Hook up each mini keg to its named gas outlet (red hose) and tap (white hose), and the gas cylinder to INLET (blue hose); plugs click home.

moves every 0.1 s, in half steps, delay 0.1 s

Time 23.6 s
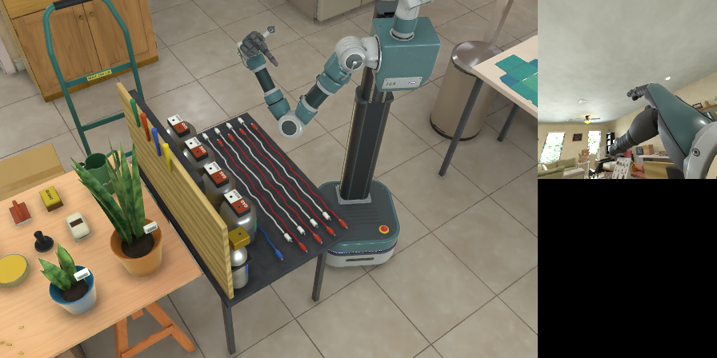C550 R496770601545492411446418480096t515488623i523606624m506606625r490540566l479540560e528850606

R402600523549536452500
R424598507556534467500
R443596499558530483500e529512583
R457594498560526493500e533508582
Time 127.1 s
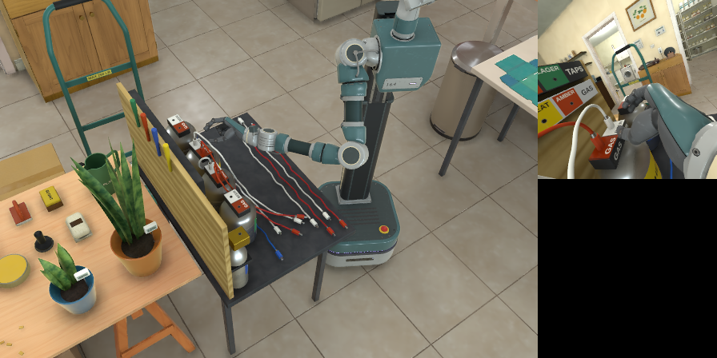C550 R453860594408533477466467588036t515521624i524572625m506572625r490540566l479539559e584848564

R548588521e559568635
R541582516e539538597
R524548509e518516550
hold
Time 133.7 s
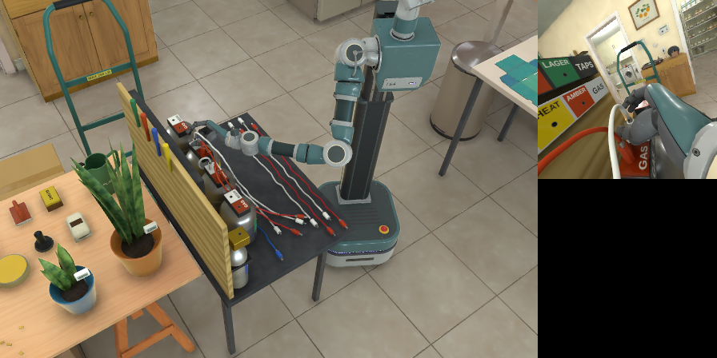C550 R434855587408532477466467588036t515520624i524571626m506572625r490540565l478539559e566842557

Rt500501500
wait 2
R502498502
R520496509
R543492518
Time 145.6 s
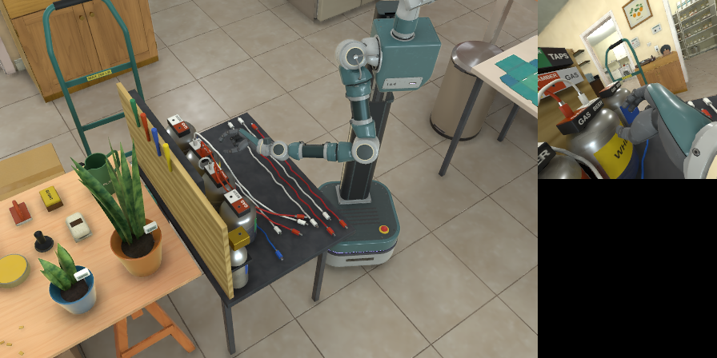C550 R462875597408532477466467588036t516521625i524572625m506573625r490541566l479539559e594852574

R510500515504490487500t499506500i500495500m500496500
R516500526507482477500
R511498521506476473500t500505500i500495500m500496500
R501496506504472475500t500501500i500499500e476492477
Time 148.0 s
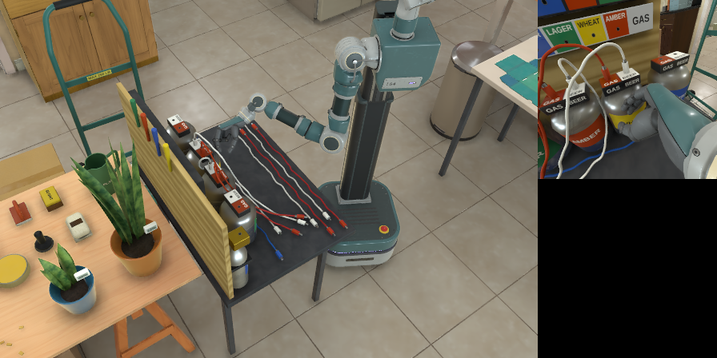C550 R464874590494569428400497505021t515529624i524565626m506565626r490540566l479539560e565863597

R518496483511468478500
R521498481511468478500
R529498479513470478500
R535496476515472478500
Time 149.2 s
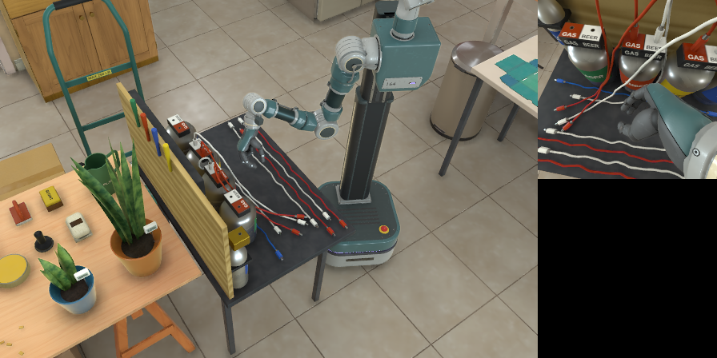C550 R500871570548584476415538462021t515529624i524565626m506565626r490540566l479539560e562864620

R599492444518482524500e505488584
R593496447514482528500e490484582
R586502453509480531500e481480574
R577506458503480532500e477478564
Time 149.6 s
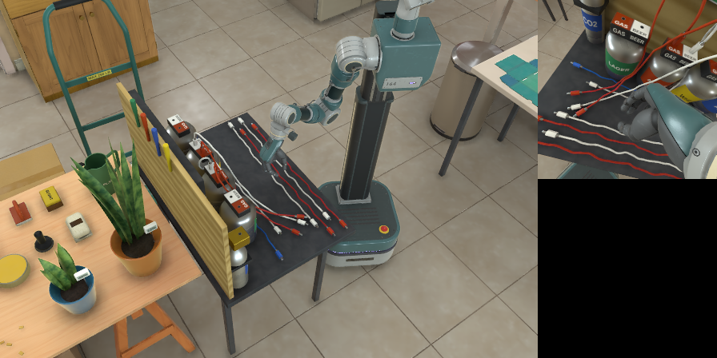C550 R518871560532594493415526455021t515529624i524565626m506565626r490540566l479539560e561861637

R564514468497482531500e485478559
R553524476495484531500e491476558
R538544486492490526500e491472562
R525558492491494520500e491470560
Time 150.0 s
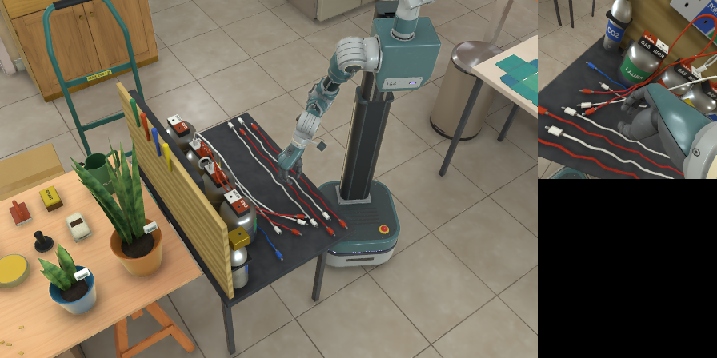C550 R528876554512599493417506445021t515529624i524565626m506565626r490540566l479539560e558856649

R514544498494498511500e494478539
Re496490515
R502502500
hold
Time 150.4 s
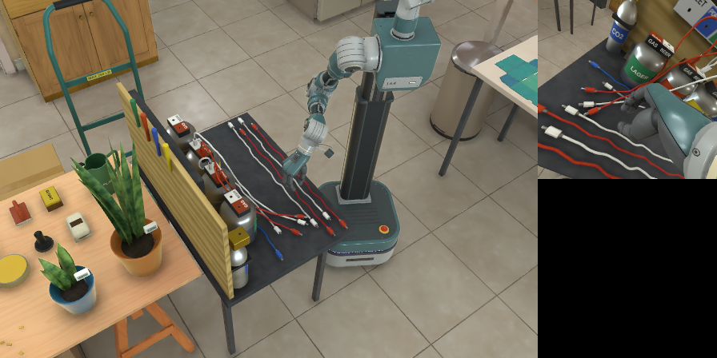C550 R530882554507599490417500444021t515529624i524565626m506565626r490540566l479539560e557853654

hold
hold
R506510485500484500500e462490502
R514522470502468500500e441484497
R521534466504462497500e442486489
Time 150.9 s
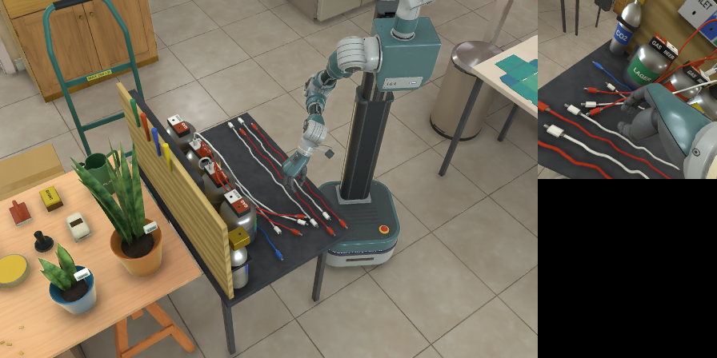C550 R531884551508599491424500435021t515529624i524565626m506565626r490540566l479539560e551851653

R530538469505464495500
R534542473505464495500
R535544475504462497500
R521538477500462498500
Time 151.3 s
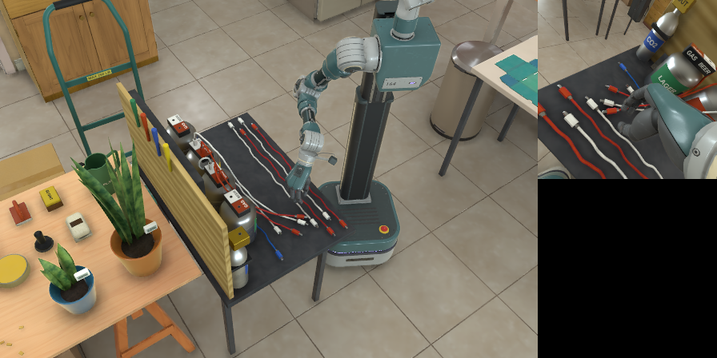C550 R536892546512599497441505420021t515529624i524565626m506565626r490540566l479539560e544850651

R503530479496462499500
R483522482494462501500
R476520486492464501500
R480526489494464501500
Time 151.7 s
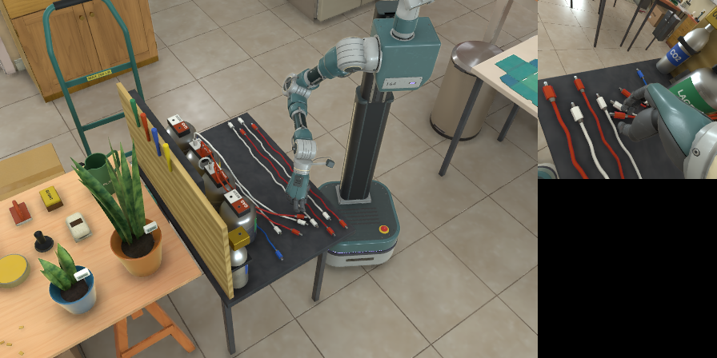C550 R536898541512599498465503406021t515529624i524565626m506565626r490540566l479539560e534846648

R489534496496466501500
R496526501498478500500
hold
hold
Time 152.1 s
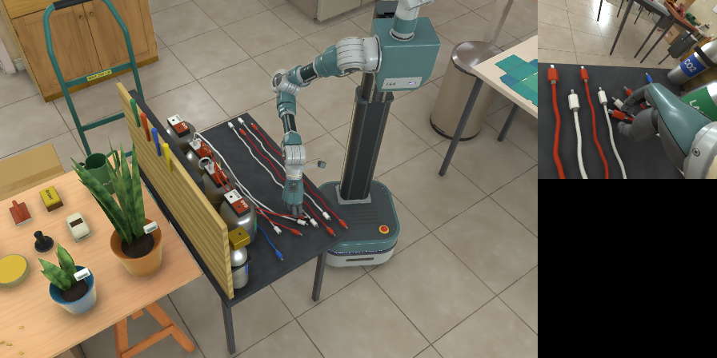C550 R533904540512599498485500401021t515529624i524565626m506565626r490540566l479539560e523839646

hold
hold
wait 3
R503502491500496502500
R502506488
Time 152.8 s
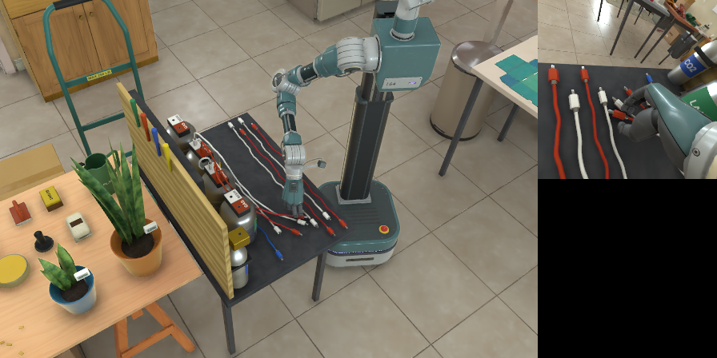C550 R533904540512599498485500401021t515529624i524565626m506565626r490540566l479539560e522839645

R502512490500496502500
R502516498
R502512500
R502508500
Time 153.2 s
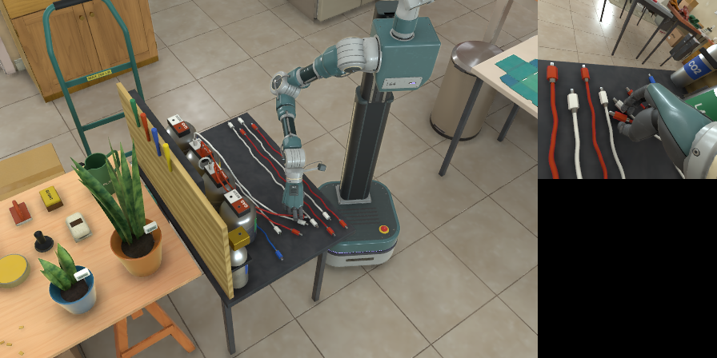C550 R534906538511599499487500401021t515529624i524565626m506565626r490540566l479539560e522839643

R501504496
R501504492i500501500
R500504488
R502504490500500500500
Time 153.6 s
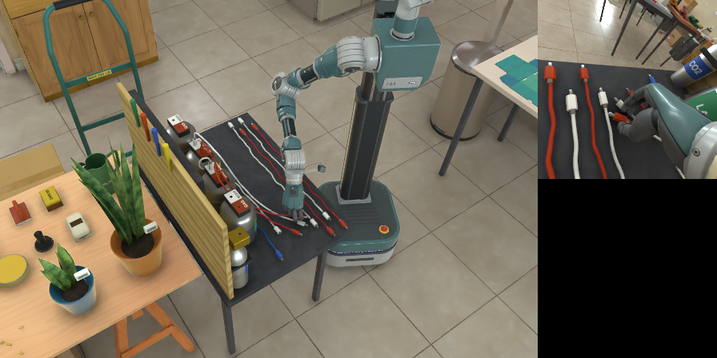C550 R533907537511599498487500401020t515529624i523563625m506564625r490540566l479539560e522840642

R501508496i500503500
R503512504i500503500m500503501
R502520510
R502524510
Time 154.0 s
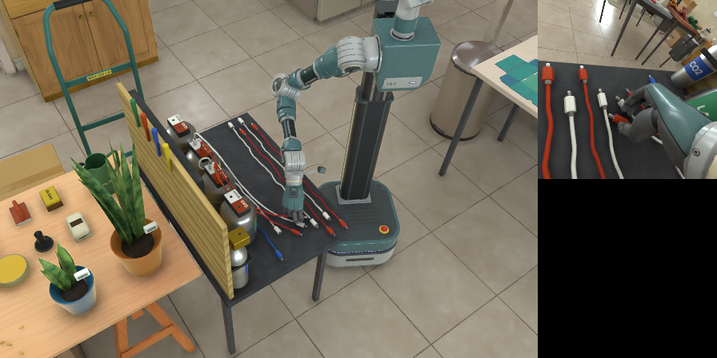C550 R533908537511599497487499401019t515529624i523563624m506562624r490540566l479539560e523841642

R501522508i501505501m500505502
Ri501500500m500504502
R504508501i500499500m500505502
hold
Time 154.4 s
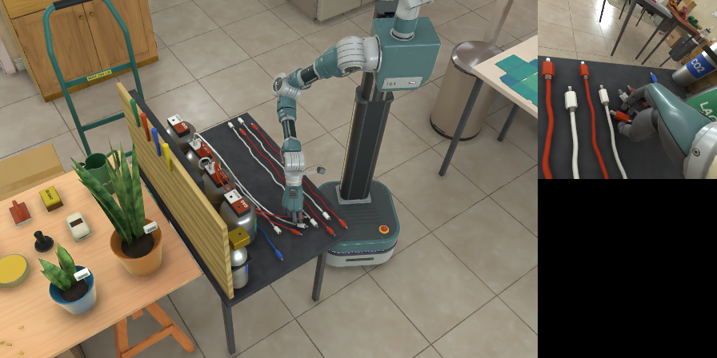C550 R533910537511599497487499401021t515529624i524566625m506564624r490540566l479539560e523841642

Rt500503500i500498500m500501501
R506504501t500505500i500496500m500497501
R508502501i500496500
R507506505t500504500i500495500m500497501
R505512507t500499500i500495500m501502500
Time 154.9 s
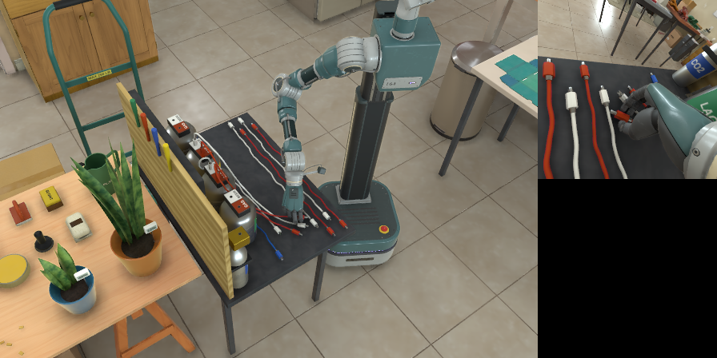C550 R534909537511599498487499401015t515532625i524562625m506561625r490540566l479539560e524841642

R503514508i500495500
Rt500508498i499498499m500497499
Rt502520493i498492496m499491497r500500498l500500498
Rt503531487i497486494m499486494r500500497
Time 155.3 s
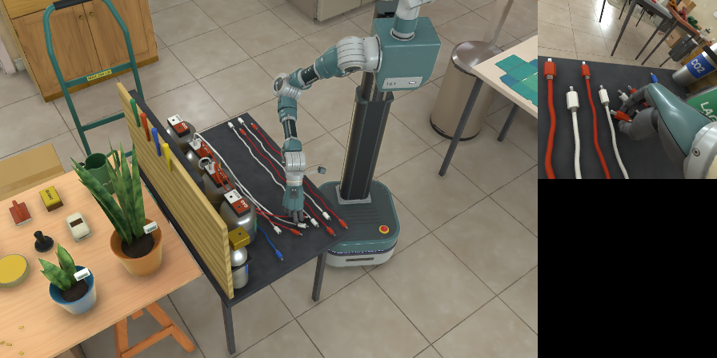C550 R534910538511599497487499401013t515532624i524560626m506561624r490540566l479539560e524841642

Rt504533485i497485494m499485494r500500497l501500497
Rr500500497
Rr500500497l501501497
Rr500500497
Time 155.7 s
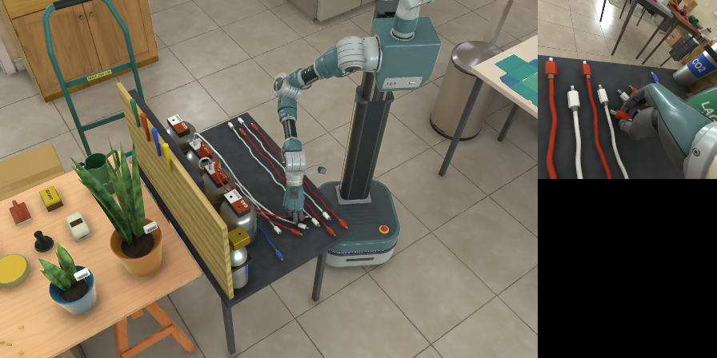C550 R534910538511599498487499401009t515535624i523560625m505559623r490540562l479539556e523841642

hold
Ri498484494r500500497l500500498
hold
hold
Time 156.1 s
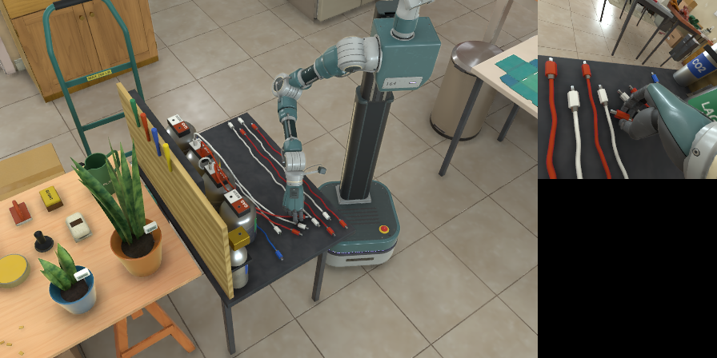C550 R534910538511599498487499401009t515535624i523560625m505559623r490540559l479540553e523841642

R502502500t504530487i498485494r500501498l500501498
R504494497t503527489i498486495m501489496
R503484495t503526490i498487496
R502478498t502522492i498489496m500490496r499501499l500501499
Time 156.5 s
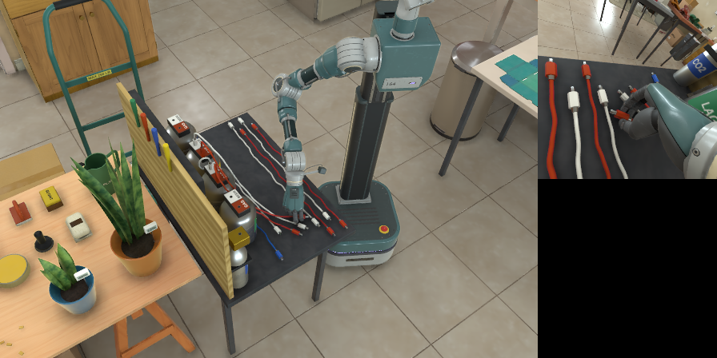C550 R534909537511599498487500401010t516535624i523560626m506559625r491541557l479541551e523841642

R502482500t501517494i499490497m500492497
Rt501517494r499502499
Ri499491497
Rt501516495
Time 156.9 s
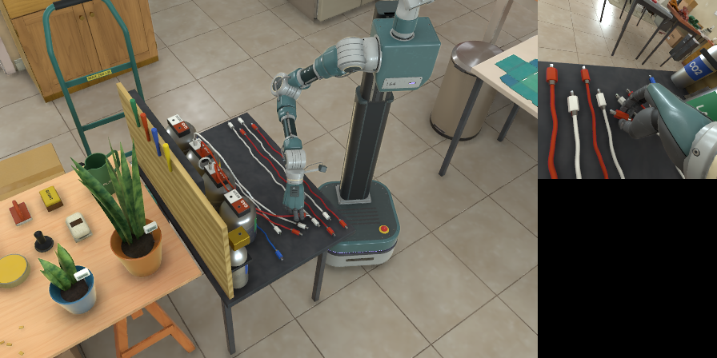C550 R534906537511599498487500401010t516534624i524560626m506560625r490542556l478542551e523840642

Rr500501500
hold
hold
R500502500m499493497
hold
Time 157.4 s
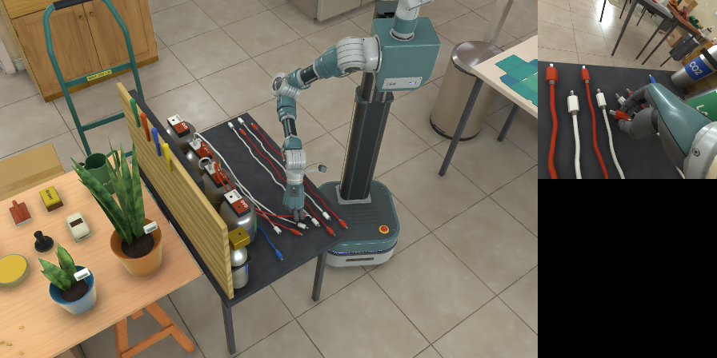C550 R534906537511599498487500401011t516534625i524560626m506559625r490543556l478542551e523840642

hold
hold
R502510502
R502518502
